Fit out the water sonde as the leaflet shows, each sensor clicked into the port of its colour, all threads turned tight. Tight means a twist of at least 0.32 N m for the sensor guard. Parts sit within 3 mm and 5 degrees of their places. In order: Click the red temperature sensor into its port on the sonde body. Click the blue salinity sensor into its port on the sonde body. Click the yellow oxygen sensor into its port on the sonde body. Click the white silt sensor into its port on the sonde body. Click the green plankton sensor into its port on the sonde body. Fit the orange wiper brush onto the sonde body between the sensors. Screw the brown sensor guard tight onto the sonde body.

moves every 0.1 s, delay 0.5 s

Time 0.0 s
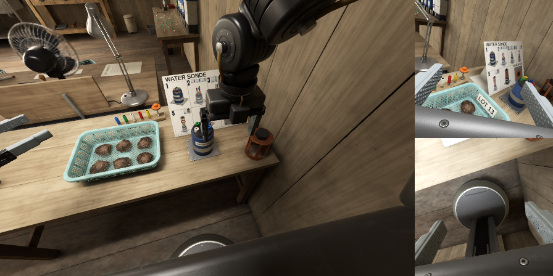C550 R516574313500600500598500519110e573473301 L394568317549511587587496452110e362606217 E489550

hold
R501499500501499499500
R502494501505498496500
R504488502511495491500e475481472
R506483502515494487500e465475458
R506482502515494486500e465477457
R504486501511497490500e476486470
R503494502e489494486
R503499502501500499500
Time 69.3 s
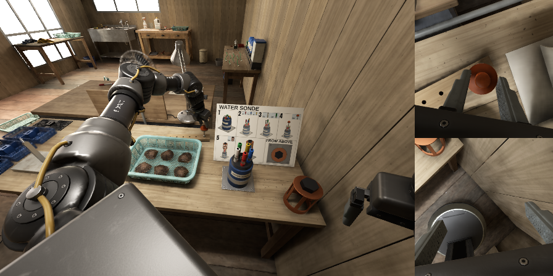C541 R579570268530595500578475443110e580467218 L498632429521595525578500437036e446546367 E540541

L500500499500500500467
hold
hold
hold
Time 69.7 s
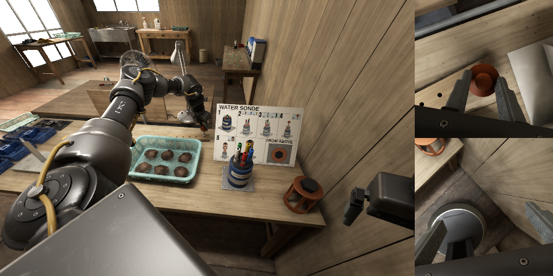C541 R579570268530595500578475443110e580467218 L498634429521595525578500437033e447547367 E540541

hold
hold
L500491500
L500480499
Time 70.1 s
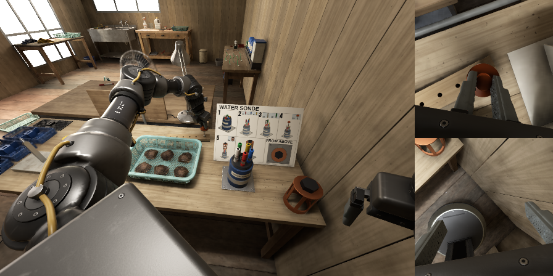C541 R579570268530595500578475443110e580467218 L498634429520595525578500437019e447547367 E540541

L500466497
L499456492
L499451485
L500451477500501501500
L502454470500502501500
L504459464499502500500
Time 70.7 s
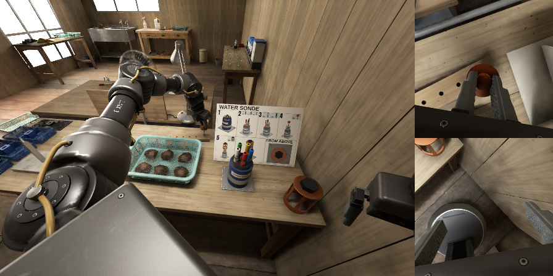C541 R579570268530595500578475443110e580467218 L498627428521595525578500437019e445543366 E540541

L508464459499502500500e485479491
L512467455e489479491
L516471453499502500500e497481493
L519475453499502500500e502477492
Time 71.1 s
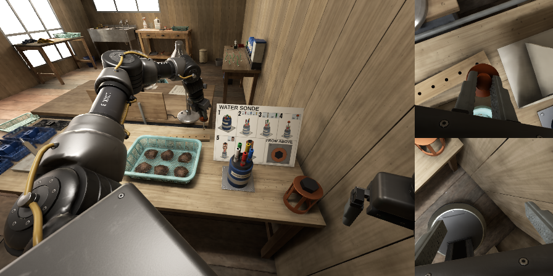C541 R579570268530595500578475443110e580467218 L498609422520595525577500436019e438532363 E540541

L523477453499502500500e508475493
L525479453499502500500e513472492
L528481454e519471491
L530482455499502500500e523473491
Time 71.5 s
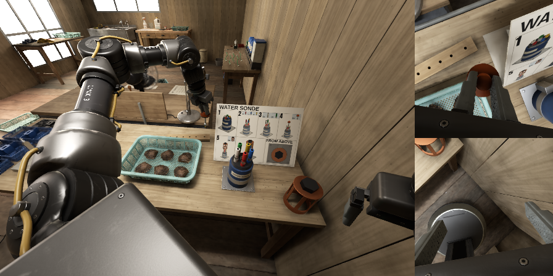C541 R579570268530595500578475443110e580467218 L503593403521594525575500434019e433524360 E540541

L532482456500502500500
L534483457500502500500
L535484460499502500500
L536485463499502500500
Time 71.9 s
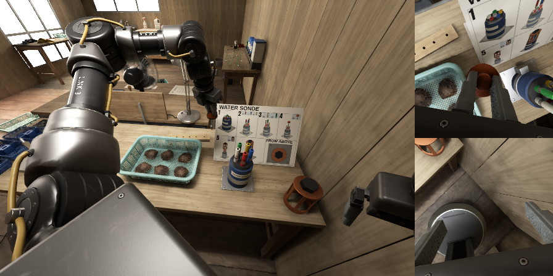C541 R579570268530595500578475443110e580467218 L512584384522595524574500432019e438513356 E540541

L533489469
L529496476500501500500e530488492
L520508485
L513519492500501500500
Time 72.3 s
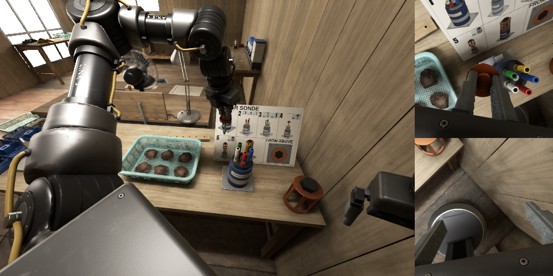C541 R579570268530595500578475443110e580467218 L524577368522595524572500431019e450504353 E540541

L506532497
L502540500
L500537500
L500527499
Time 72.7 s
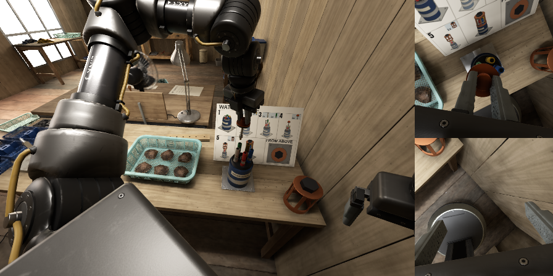C541 R579570268530595500578475443110e579467218 L537574356522595523571500430019e463500350 E540541

L499513499
L499504499
hold
hold
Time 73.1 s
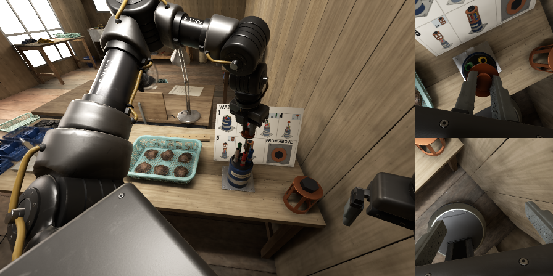C541 R579570268530595500578475443110e580467218 L540588355522595523570500429019e468507354 E540541

hold
L500501500500501499500
L500502500
L500504499
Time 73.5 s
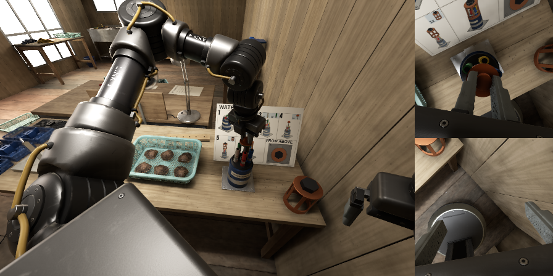C541 R579570268530595500578475443110e580467218 L540593355523595523571500429019e468510356 E540541

L500505499
L500506500e502500499
L500506500
L500504500
hold
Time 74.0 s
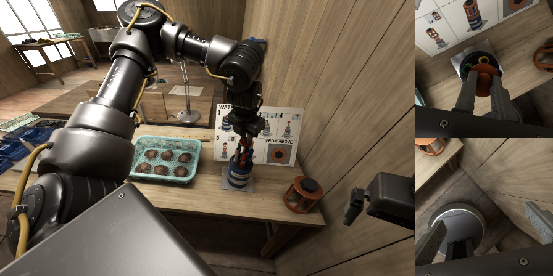C541 R579570268530595500578475443110e580467218 L540594355524595522570499428019e468510356 E540541

hold
hold
L500501500
L500503500
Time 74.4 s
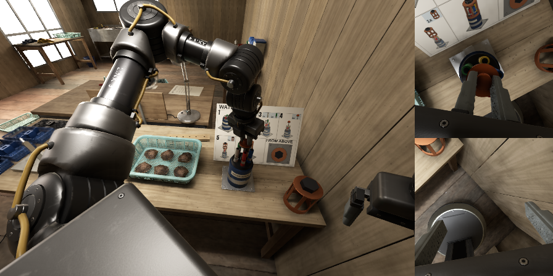C541 R579570268530595500578475443110e579467218 L539596355523595522570500429019e468510356 E540541

L500505499
L500506499
L500506500
L500506500
L500508500
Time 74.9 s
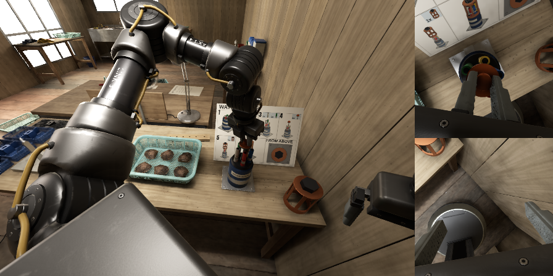C541 R579570268530595500578475443110e580467218 L540597355524595522570500428019e468511356 E540541

L500510500
L500513501
L500515501
L501501501499500500500
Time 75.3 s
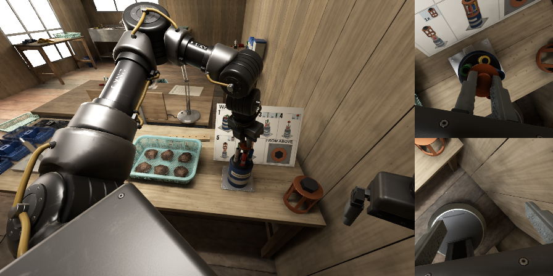C541 R579570268530595500578475443110e580467218 L540598355524594523570500429019e469512357 E540541

L500501501
hold
hold
hold
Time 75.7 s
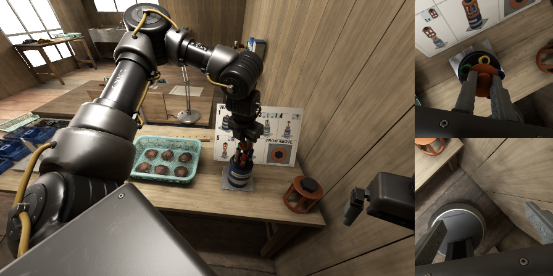C541 R579570268530595500578475443110e580467219 L540598355525594524570500429019e470512358 E540541

hold
L500500500499500501500
L499498500
hold
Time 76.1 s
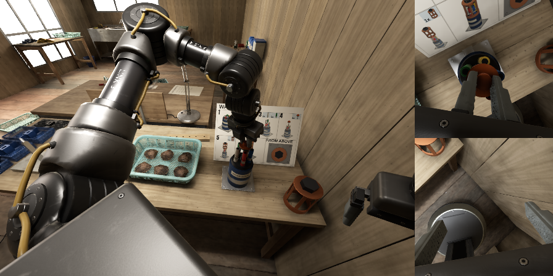C541 R579570268530595500578475443110e580467218 L540598355525594523570499429019e469512357 E540541

hold
hold
hold
hold
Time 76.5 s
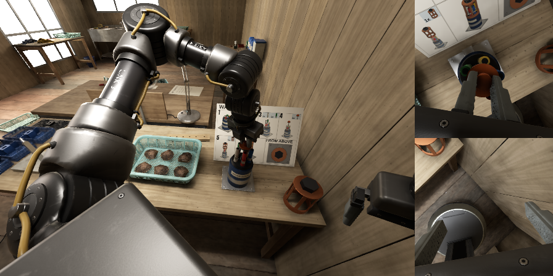C541 R579570268530595500578475443110e580467218 L540598355524594523570499429019e469512357 E540541

L500501500
L500503500
L500505500
L500506500
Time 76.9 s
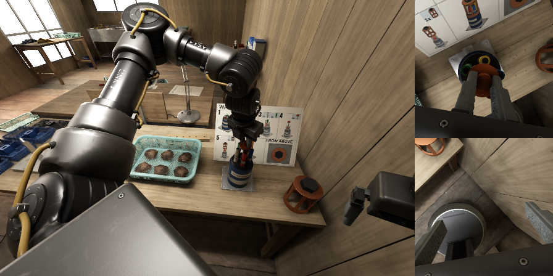C541 R579570268530595500578475443110e579467218 L539598355524594523570499429019e468512357 E540541

L500509500
L500511500499500501500
L500514500
L500516501
L500518501
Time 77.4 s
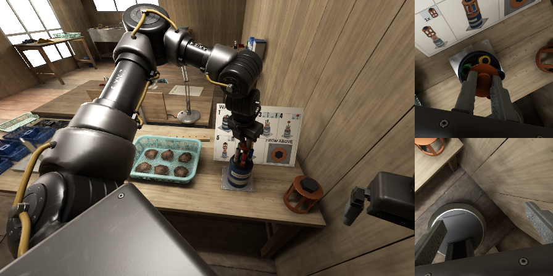C541 R579570268530595500578475443110e580467219 L540598355524594523570499429019e469513358 E540541

L500520501
L501502502500500500500
L501502501498500501500
L501502501
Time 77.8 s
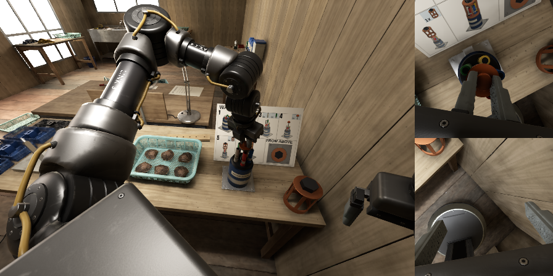C541 R579570268530595500578475443110e580467219 L540599355525594524570500429019e470513358 E540541

hold
hold
hold
L500500500499500500500
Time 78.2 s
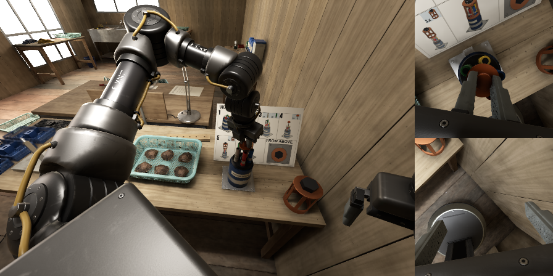C541 R579570268530595500578475443110e580467218 L540598355524594523570500429019e469513357 E540541

L500499500
hold
L500498500500500500500
hold
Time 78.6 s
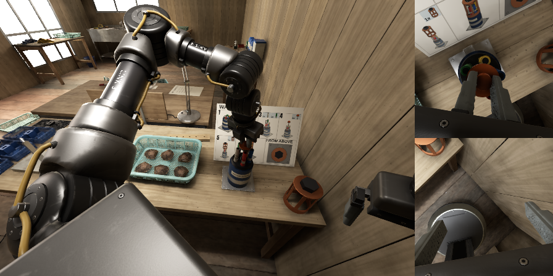C541 R579570268530595500578475443110e580467218 L540599355524594523570500429019e469513357 E540541

hold
L500500500
hold
hold
hold
L500500500500500500512
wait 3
